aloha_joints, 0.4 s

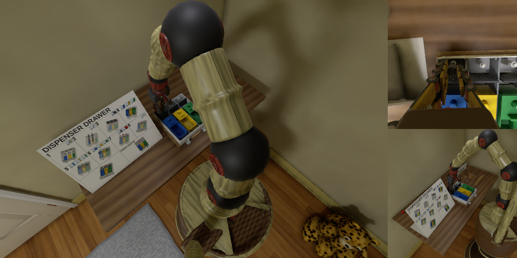R joints 11 7 36 100 10 28 -21, 565 -83 89, 17 5 -98, 2 -100 -5, 18. Torso joints 206. Base. Camera 27 147 860, 36 -32 -87, -66 -75 0
[0.199, 0.129, 0.637, 1.738, 0.183, 0.483, -0.369, 0.13, 0.206, 0.000, 0.000, 0.000]

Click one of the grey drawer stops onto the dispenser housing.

[0.198, 0.140, 0.638, 1.729, 0.182, 0.479, -0.368, 0.00, 0.206, 0.000, 0.000, 0.000]
